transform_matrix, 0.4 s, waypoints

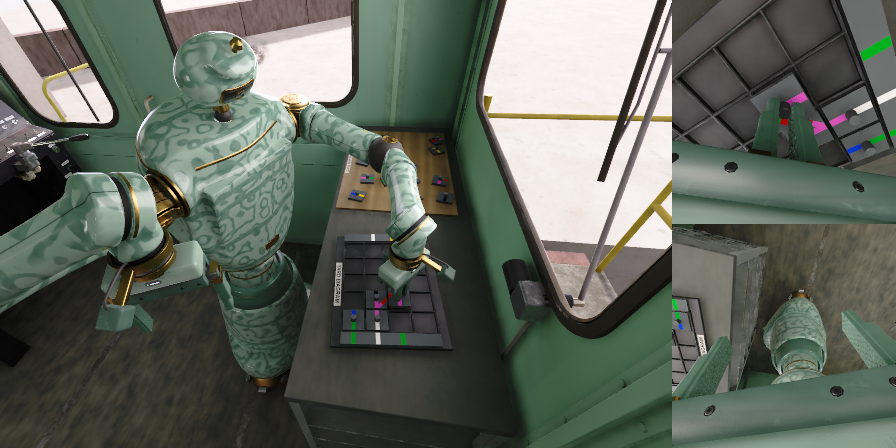R 363 -340 250, 0 1 -100, -64 -77 -1, 110. L 578 -10 48, 0 -1 -100, -25 -97 1, 11. Base. Camera 707 -410 662, -43 58 -69, 83 56 -5
right matrix: 0.769 -0.639 -0.003 0.363 -0.639 -0.769 0.010 -0.340 -0.009 -0.006 -1.000 0.250; gripper: 0.110
left matrix: 0.967 -0.253 0.000 0.578 -0.253 -0.967 -0.010 -0.010 0.003 0.010 -1.000 0.048; gripper: 0.011
base: 0.000 0.000 0.000

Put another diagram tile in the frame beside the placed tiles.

right matrix: 0.775 -0.632 -0.002 0.363 -0.632 -0.775 0.010 -0.340 -0.007 -0.007 -1.000 0.251
left matrix: 0.969 -0.248 0.000 0.578 -0.248 -0.969 -0.011 -0.009 0.003 0.011 -1.000 0.037; gripper: 0.000
base: 0.000 0.000 -0.001
